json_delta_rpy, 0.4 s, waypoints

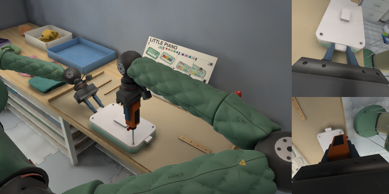R 515 -100 216, 0 -1 -100, -100 -7 0, 42. L 565 190 53, 5 -82 -57, -100 -6 0, 36. Camera 33 -596 802, 60 54 -59, 67 -74 1

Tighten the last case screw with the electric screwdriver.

{"right": {"position": {"x": 0.8, "y": -0.1, "z": 1.6}, "rotation": {"roll": -0.1, "pitch": -0.3, "yaw": 2.9}, "grip": 0.29}, "left": {"position": {"x": 0.3, "y": -0.1, "z": -0.4}, "rotation": {"roll": 0.0, "pitch": 0.1, "yaw": 0.2}, "grip": 0.24}}
